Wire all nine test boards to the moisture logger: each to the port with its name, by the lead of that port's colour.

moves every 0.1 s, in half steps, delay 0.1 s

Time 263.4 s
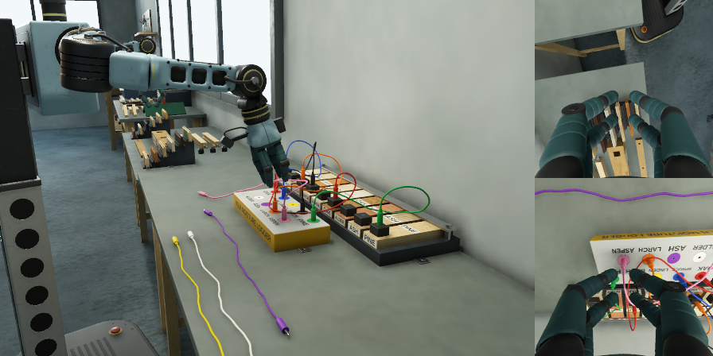C516 R499564496524597507471500596014t519485631i519515631m481516631r481485631e415503463 L382547704501600492401500483013t519515631i519485631m481485631r481515631e308503691

R445398589492542543500
R434418604493546548500
R429440614497546550500
R429456614501548550500
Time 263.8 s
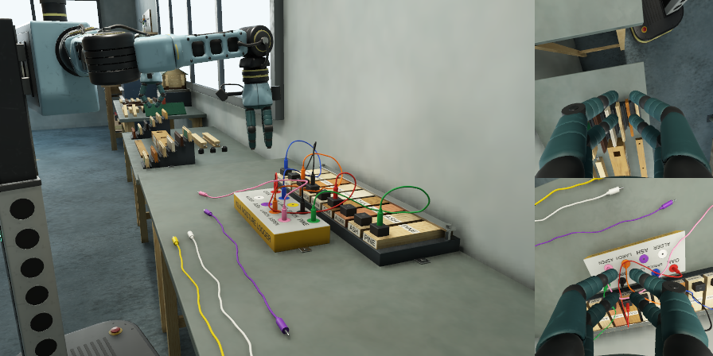C516 R490547511501600501496499600014t519485631i519515631m481516631r481485631e424501467 L383547704501600492401500483013t519515631i519485631m481485631r481515631e308503691

R429470612503548551500
R432476608507548551500
R434482606511548549500
R434486604516548548500
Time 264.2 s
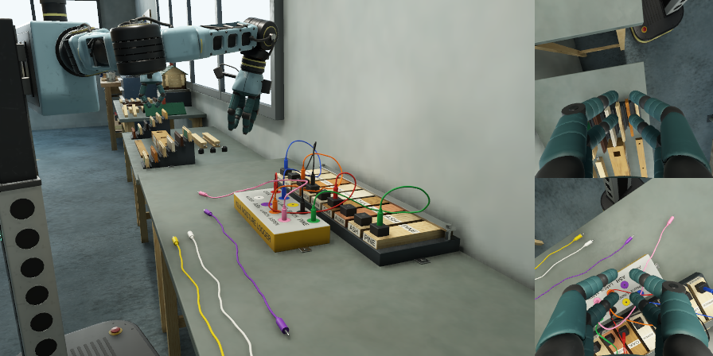C516 R478542530474596506524500597014t519485631i519515631m481516631r481485631e435497474 L382547704501600492401500483013t519515631i519485631m481485631r481515631e308503691

R434492602520548546500
R434496602522548546500
R434498600526548545500
R434500600528548543500
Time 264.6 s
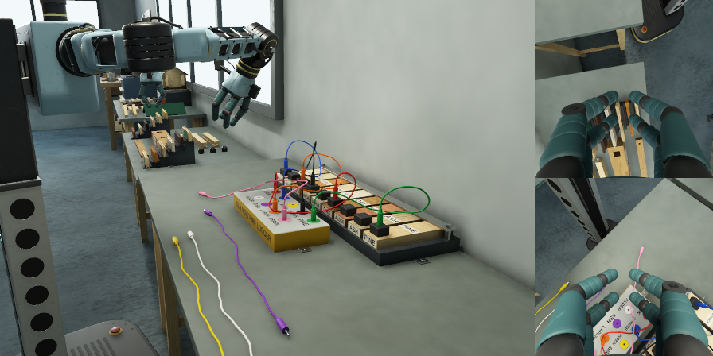C516 R467540548454585526549500587014t519485631i519515631m481516631r481485631e439496478 L382547704501600492401500483013t519515631i519485631m481485631r481515631e308502691

R432502600530548539500
R430506602533550537500
R426512603537550536500
R422520605539550534500
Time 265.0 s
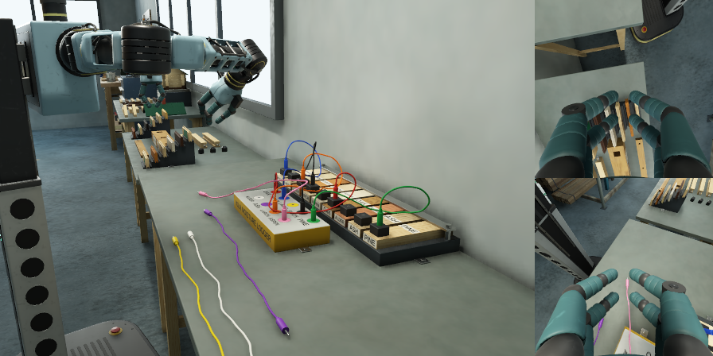C516 R456541566448567553571500570014t519485631i519515631m481516631r481485631e438497477 L382547704501600492401500483013t519515631i519485631m481485631r481515631e308502691

R424530601538546528500
R429540594536542523500
R447548569529534517500
R466552543521526512500
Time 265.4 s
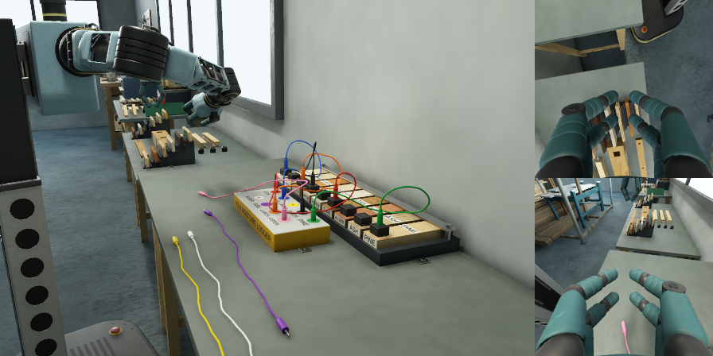C516 R443545584456545577587500550014t519485631i519515631m481516631r481485631e436499475 L382547704501600492401500483013t519515631i519485631m481485631r481515631e308503691

R482540518513516507500
hold
R496508500
hold
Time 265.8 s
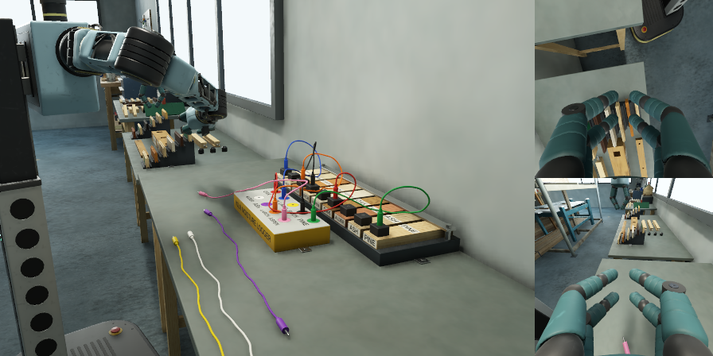C516 R441551588461537584591500542014t519485631i519515631m481516631r481485631e437501476 L382547704501600492401500483013t519515631i519485631m481485631r481515631e308503691

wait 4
R498500498
hold
hold
B501496500
B505484500
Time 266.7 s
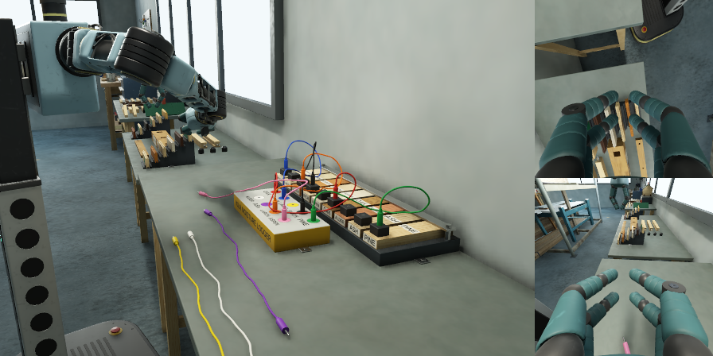C516 R441552588461537584591500542014t519485631i519515631m481516631r481485631e437501476 L382547704501600491401500483013t519515631i519485631m481485631r481515631e308503691

B509470500
B511464500
R511504489 B510469500
B506483500
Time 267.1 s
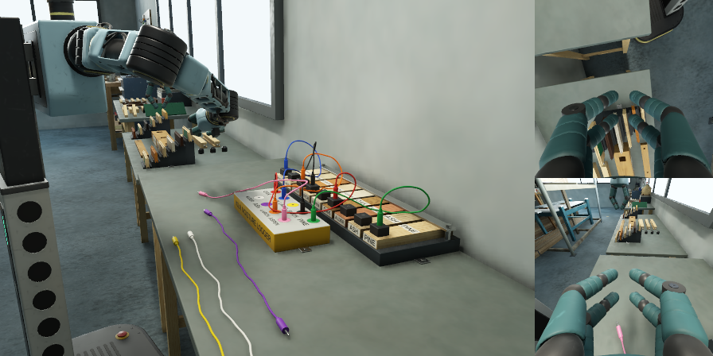C516 R451552580461537585591500541014t519485631i519515631m481516631r481485631e445501469 L393547696501600492401500483013t519515631i519485631m481485631r481515631e316503684

hold
hold
hold
hold
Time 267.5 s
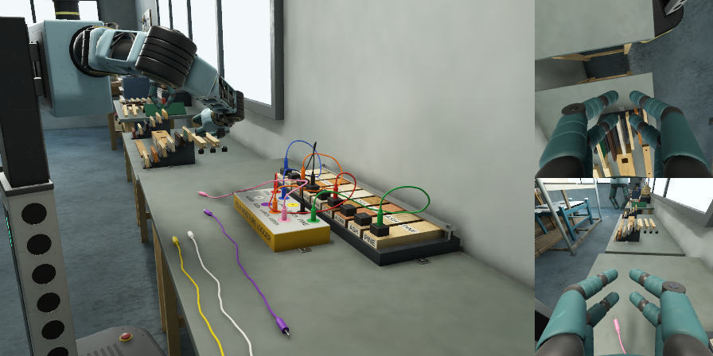C516 R452551580461537584591500542014t519485631i519515631m481516631r481485631e449501467 L393547695502600491402500483013t519515631i519485631m481485631r481515631e319502681

hold
hold
hold
hold
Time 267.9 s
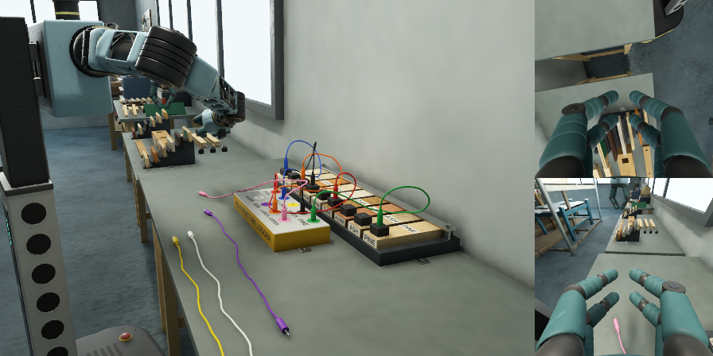C516 R453552579461537585591500542014t519485631i519515631m481516631r481485631e449501467 L395547694501600492401500483013t519515631i519485631m481485631r481515631e320503682

R484506495502500500500
R477514488
R479522486504500502500
R485526491
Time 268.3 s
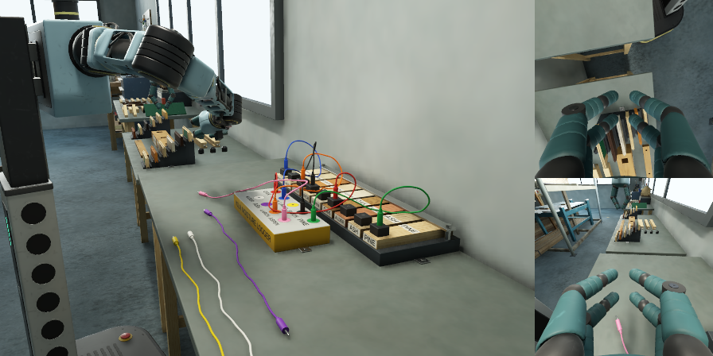C516 R451553578461536585591500541014t519485631i519515631m481516631r481485631e448501466 L394547695501600491401500483013t519515631i519485631m481485631r481515631e320502681

R492528495504500500500
R494528497504500500500
R496526498
R494528497502500502500e509512509
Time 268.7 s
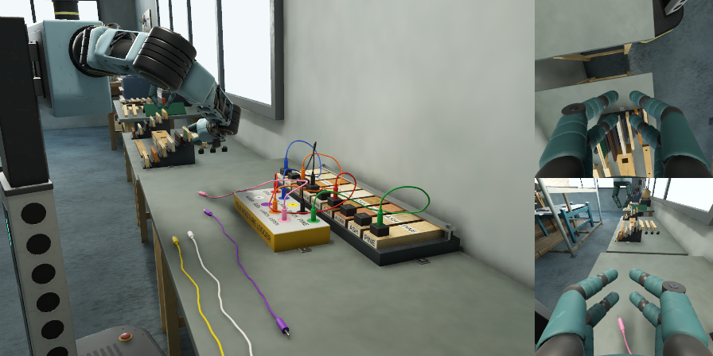C516 R449558577461534586591500541014t519485631i519515631m481516631r481485631e449502467 L394547695501600491401500483013t519515631i519485631m481485631r481515631e320503682

R494528495e507516509
R496546496506500503500e499540506
R499570494508500503500e495566510
R498594496512500505500e489592513
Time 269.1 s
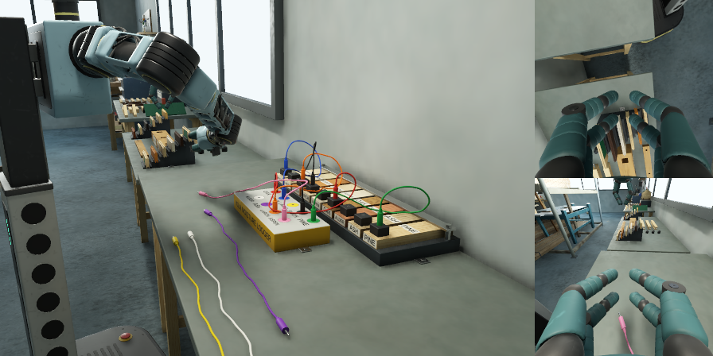C516 R449563577460532586591500542014t519485631i519515631m481516631r481485631e450504468 L394547695501600492401500483013t519515631i519485631m481485631r481515631e320503682

R501612494512502505500e481606514
R501604492e475598514
R499584494e477574514
R496564496e481556512
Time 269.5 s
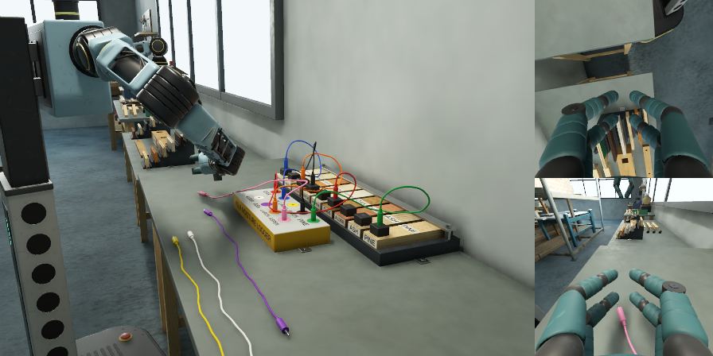C516 R449580577459526587591500542014t519485631i519515631m481516631r481485631e448519471 L394547695501600492401500483013t519515631i519485631m481485631r481515631e320503681

R496546498500502500500
R498530500
R498518498
Re490514501
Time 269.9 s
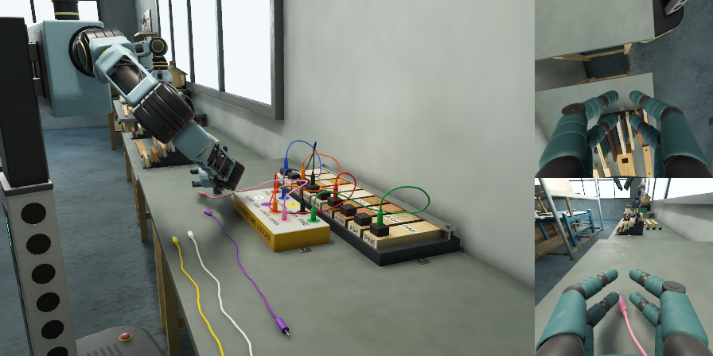C516 R449588577460526588591500542014t519485631i519515631m481516631r481485631e445527472 L394547695501600491401500483013t519515631i519485631m481485631r481515631e320503682

R498504498
hold
Re492510499
hold
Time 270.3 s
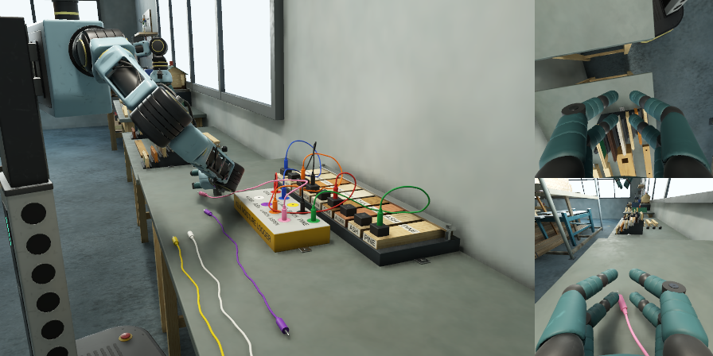C516 R449589576460526588591500542014t519485631i519515631m481516631r481485631e444529472 L394547695501600492401500483013t519515631i519485631m481485631r481515631e320503682

hold
hold
hold
R500504498
R500512500e491514505
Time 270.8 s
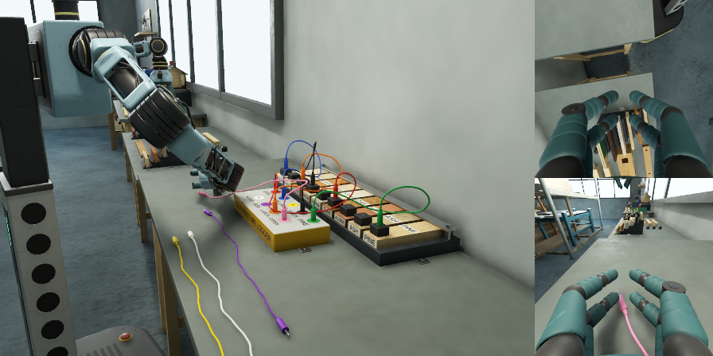C516 R449589577460526588591500542014t519485631i519515631m481516631r481485631e443530472 L394547695501600492401500483013t519515631i519485631m481485631r481515631e320503682

R500522500e485526509
R498530500e479536512
R498534498e481536512
R498532498e483532512
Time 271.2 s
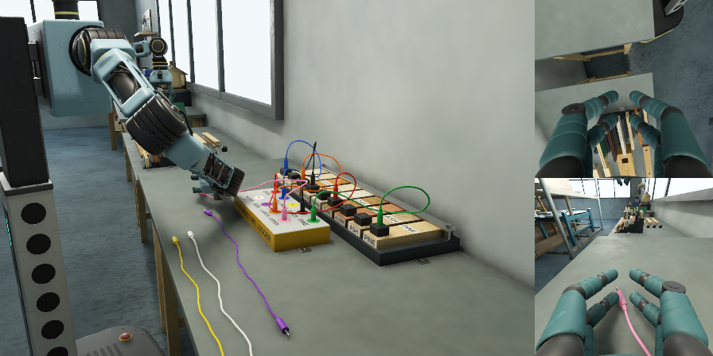C516 R449593577460526588591500542014t519485631i519515631m481516631r481485631e441533473 L394547695501600491401500483013t519515631i519485631m481485631r481515631e320502682

R498526498
R498518498
R500510500
R500506500
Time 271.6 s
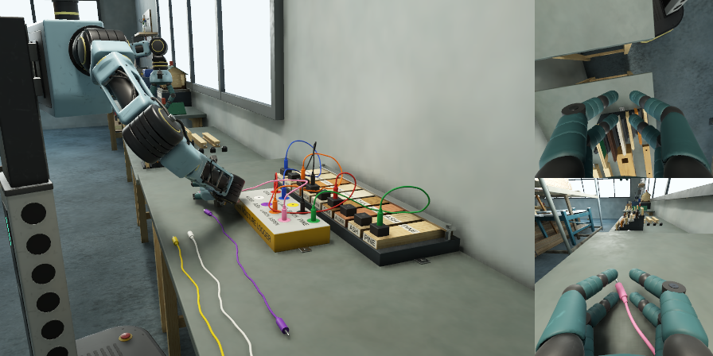C516 R449597576460526588591500542014t519485631i519515631m481516631r481485631e439538475 L394547695501600492401500483013t519515631i519485631m481485631r481515631e320503682

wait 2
R498500498
hold
Rm500499501
hold
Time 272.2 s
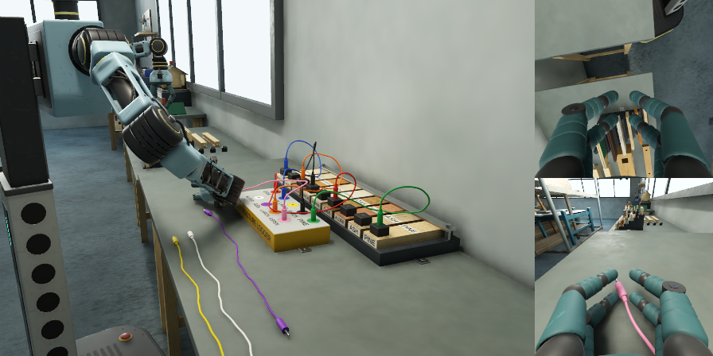C516 R449597577460526588591500541014t519485631i519515631m481515631r481485631e438538475 L394547695501600491401500483013t519515631i519485631m481485631r481515631e320503682

Rm500482494r500517494
Rm500481493r500518494
Rm500485494r500515495
Rm499487495r499512495
Rm499487495r499512495
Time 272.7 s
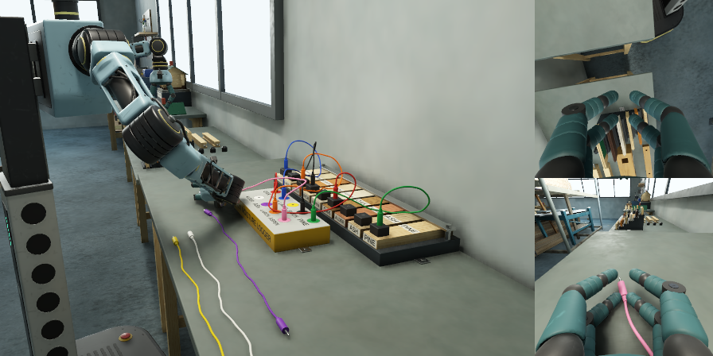C516 R449597577460526588591500541014t519485631i519515631m481510630r481489631e438538475 L394547695501600491401500483013t519515631i519485631m481485631r481515631e320503682

Rm498487495r499512495
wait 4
R498492500
R498482500
R498462500500498500500
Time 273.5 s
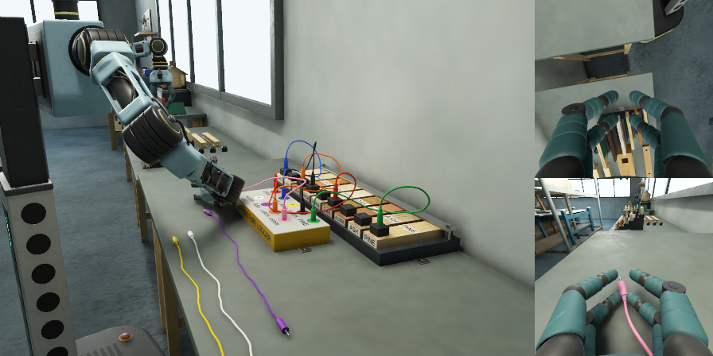C516 R449597577460526588591500542014t519485631i519515631m481509630r481491630e438538475 L394547695501600491401500483013t519515631i519485631m481485631r481515631e320503682

R500442498498496498500
R500414500490484495500
R502394502481470490500
R508380503473458483500
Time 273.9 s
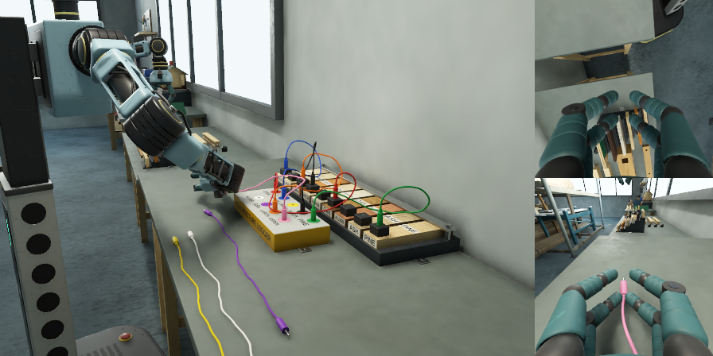C516 R449589577458528586590500544014t519485631i519515631m481509630r481491630e441532472 L394547695501600492401500483013t519515631i519485631m481485631r481515631e320503682

R512376497470450479500
R521380492470448475500
R530386485471446471500
R538396479473446467500
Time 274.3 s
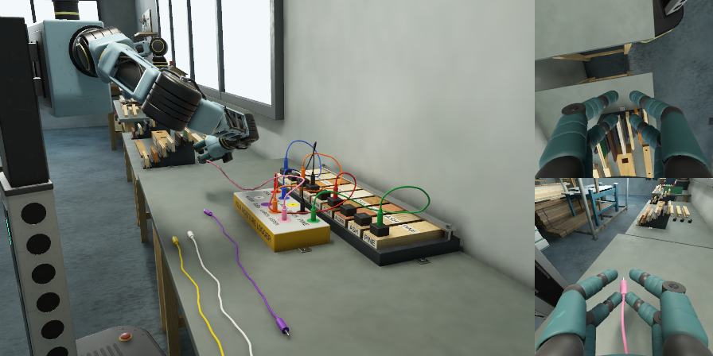C516 R450568576441547566575500566014t519485631i519515631m481509630r481491630e450521474 L394547695501600492401500483013t519515631i519485631m481485631r481515631e320503682

R545406474475446466500
R553418469479446466500
R560430465481444464500
R564442460485444462500
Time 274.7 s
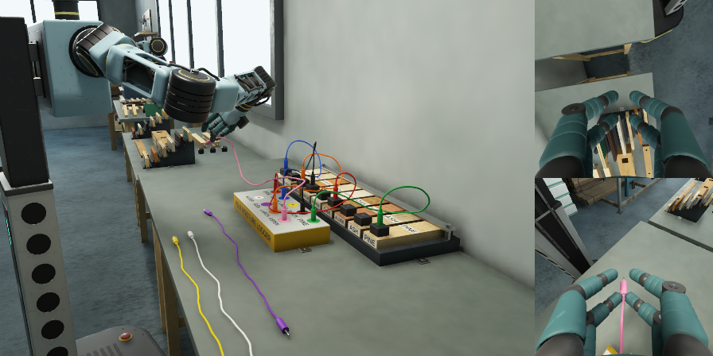C516 R458552572436567538551499586014t519485631i519515631m481508630r481491630e458519482 L394547695501600492401500483013t519515631i519485631m481485631r481515631e320502681

R566452456487444463500e537470554
R571464452490444461500e531456537
R573472451494444459500e524446520
R575482447498444460500e516446505
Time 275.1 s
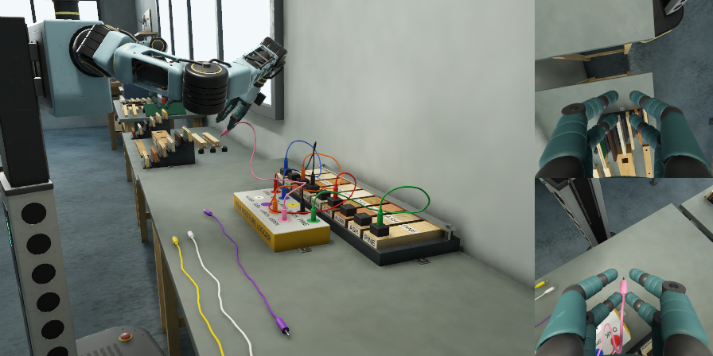C516 R469544564445583513520498598014t519485631i519515631m481508630r481491630e464515491 L394547695501600492401500483013t519515631i519485631m481485631r481515631e319502681

R578490445500444460500e509448495
R580496443504444460500e501458486
R582500441508446459500e492468473
R584504440512446461500
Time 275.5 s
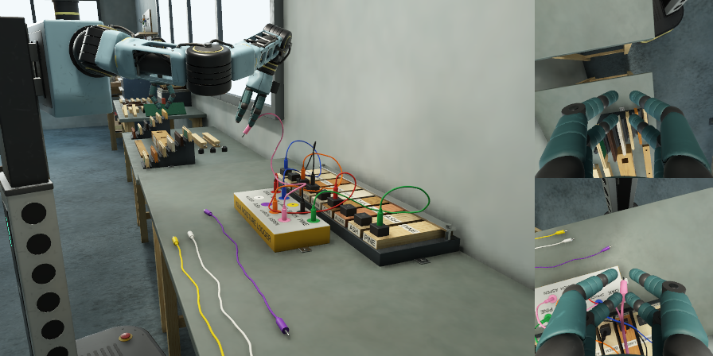C516 R483542555465594498487497599014t519485631i519515631m481508630r481491630e466506490 L394547695501600492401500483013t519515631i519485631m481485631r481515631e319503681

R586508438514444461500
R588512436518444463500
R592516436520444464500
R597522435523444466500
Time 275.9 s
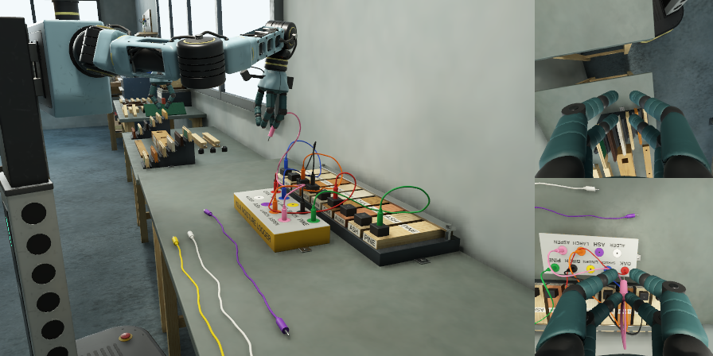C516 R498543545487599499456496590014t519485631i519515631m481508630r481491630e463503483 L394547695501600491401500483013t519515631i519485631m481485631r481515631e319503681

R601530433525444466500
R603544431529444469500
R601560433531446471500
R579582447526454476500
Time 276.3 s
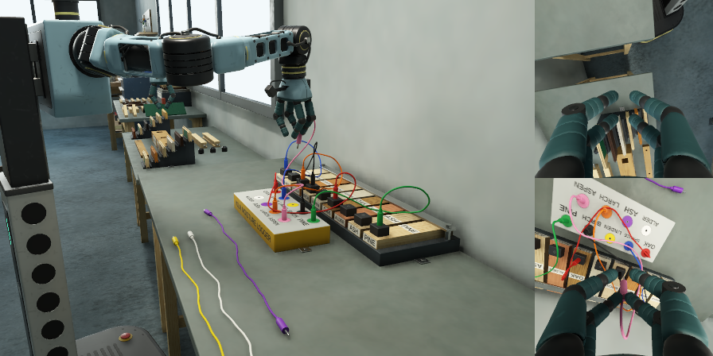C516 R516548534504599512429494570014t519485631i519515631m481508630r481491630e457502475 L394547695501600491401500483013t519515631i519485631m481485631r481515631e320503681

R554596463522464482500
R528592479513478487500
R511578489
R500556496
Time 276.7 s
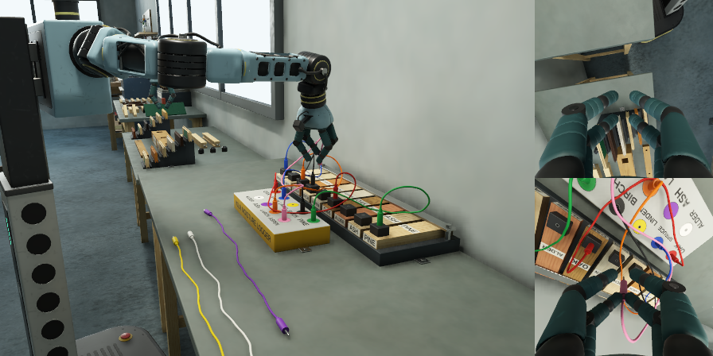C516 R527563527510596527414494551014t519485631i519515631m481508630r481491630e455504473 L395547694501600492401500483013t519515631i519485631m481485631r481515631e320503682

R496538500
R496522500
R498512500500500500500
R498506500
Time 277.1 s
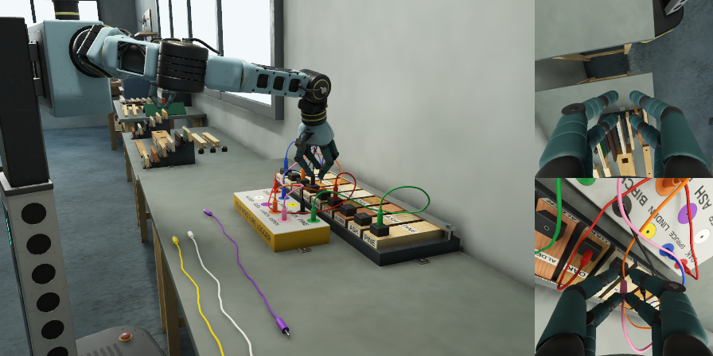C516 R528571527511595528414495550014t519485631i519515631m481508630r481491630e455505474 L394547695501600492401500483013t519515631i519485631m481485631r481515631e320503682

hold
hold
hold
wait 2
R505508492
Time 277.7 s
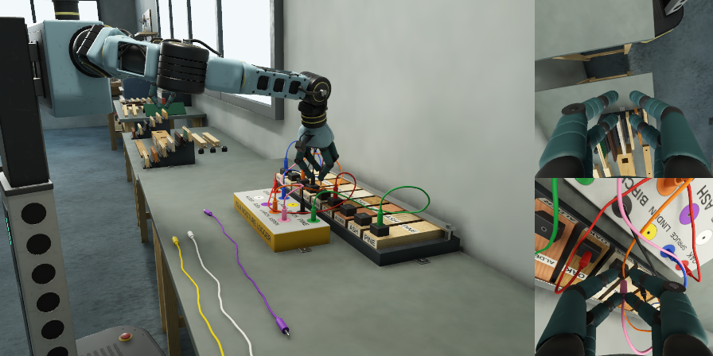C516 R528572527511595528414495550014t519485631i519515631m481508630r481491630e456506474 L394547695501600492401500483013t519515631i519485631m481485631r481515631e320503681

R509514489
R509516489
R505512494
R500510498
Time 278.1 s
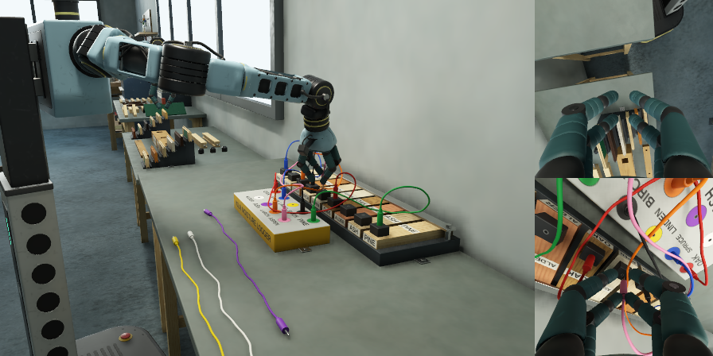C516 R529574525511595528414495550014t519485631i519515631m481508630r481491630e456507475 L394547695501600492401500483013t519515631i519485631m481485631r481515631e320503681

R498508500
R498508498
R498508498
hold
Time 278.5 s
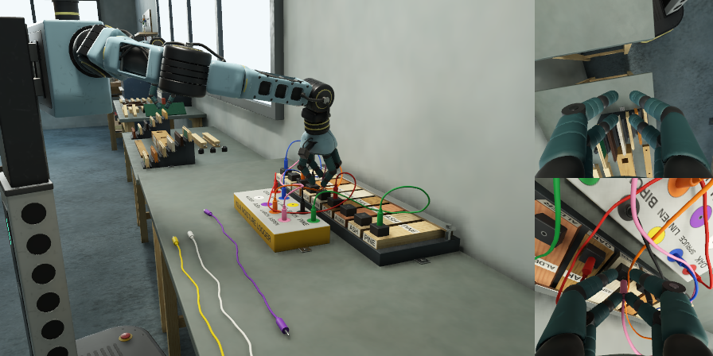C516 R529576525511595528414495550014t519485631i519515631m481508630r481491630e456507475 L394547695501600492401500483013t519515631i519485631m481485631r481515631e320503682

hold
hold
R496504504496500496500
R493508507495500491500
R491512507495500491500
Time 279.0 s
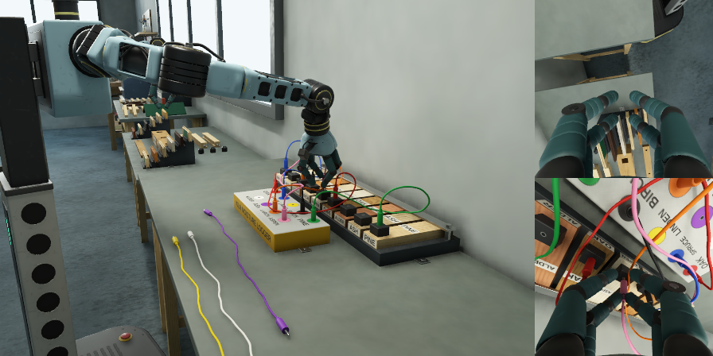C516 R529576525512595528414496550014t519485631i519515631m481508630r481491630e456507475 L394547695501600492401500483013t519515631i519485631m481485631r481515631e320503682

R494516503
R496516502
R498520500
R498522498
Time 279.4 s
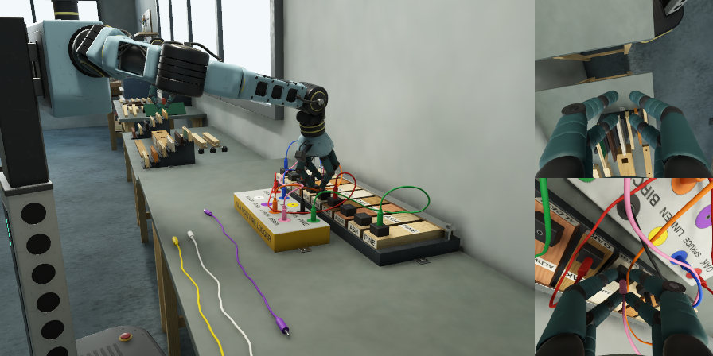C516 R528577526516595526414500550014t519485631i519515631m481509630r481491630e456507474 L394547695502600492401500483013t519515631i519485631m481485631r481515631e320503682

R498526498
R500530498
R500532500
R498526500
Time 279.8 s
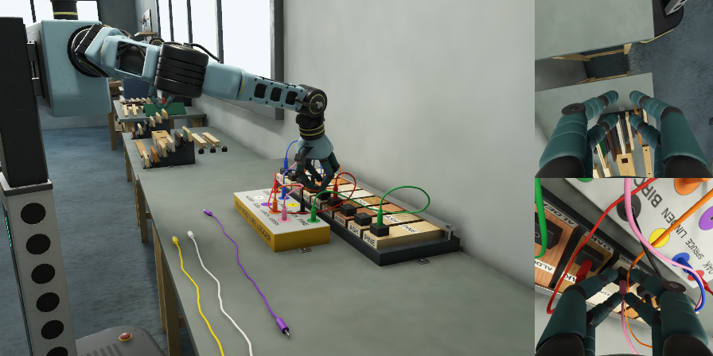C516 R529579526517595527414501550014t519485631i519515631m481508630r481490630e456508474 L394547695502600491401500483013t519515631i519485631m481485631r481515631e320503682

hold
R498518500
R498510500
R498502500
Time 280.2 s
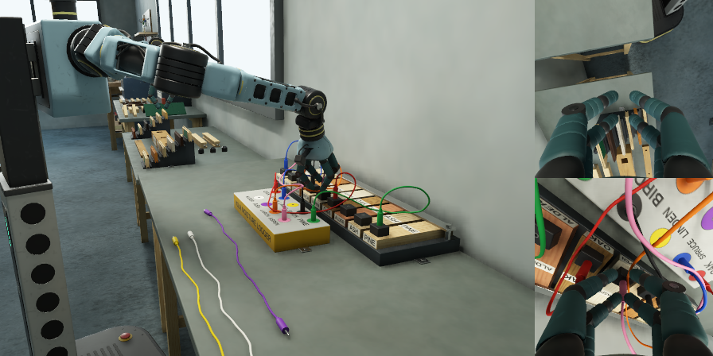C516 R529579526517595527414501550014t519485631i519515631m481507629r481490629e456508474 L394547695502600491401500483013t519515631i519485631m481485631r481515631e320503682

R498494500
R498492500
R498492502
hold
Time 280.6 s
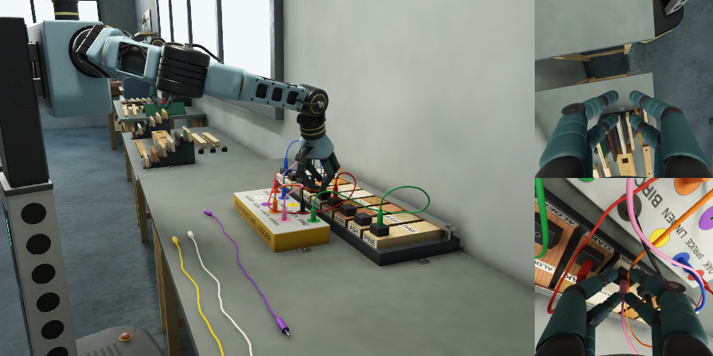C516 R529578526516595526414500550014t519485631i519515631m481508630r481490630e456508474 L395547695501600492401500483013t519515631i519485631m481485631r481515631e320503682

Rm500489495
hold
hold
Rm500509501r500494501
R496494500m500510501r500493501
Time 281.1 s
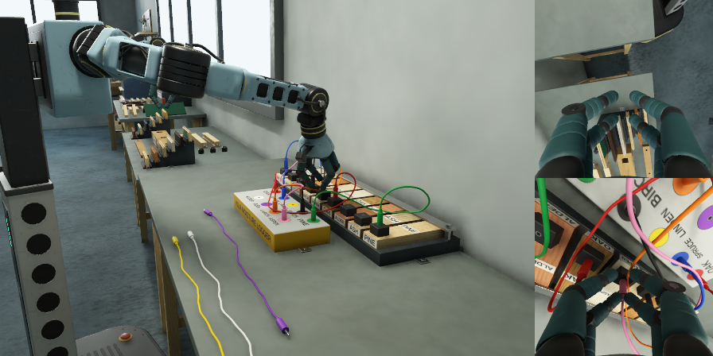C516 R529578526515595526414500550014t519485631i519515631m481508630r481490631e456507474 L395547694501600492401500483013t519515631i519485631m481485631r481515631e320503682

R496484500m500511501r500493501
R496472500m500505501r500496500
R498446500m500500501r500500499
R498422500500502500500m500498500r500501500
